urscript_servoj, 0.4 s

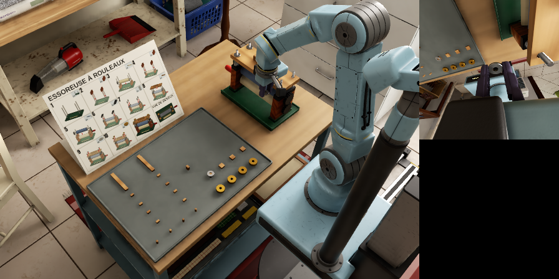R joints 16 8 9 128 -15 51 -12, 406 -43 205, 0 1 -100, -12 -99 -1, 21. Torso joints 498. Base. Camera -168 756 1168, 45 -43 -78, -69 -72 0
servoj([0.2762, 0.1469, 0.1634, 2.2338, -0.2561, 0.8849, -0.2055])
rq_move(180)
set_torso([0.498])
set_base([0.000, 0.000, 0.0000])

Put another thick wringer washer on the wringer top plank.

servoj([0.3972, 0.1330, 0.1041, 2.1206, -0.2926, 1.0367, -0.5259])
rq_move(255)
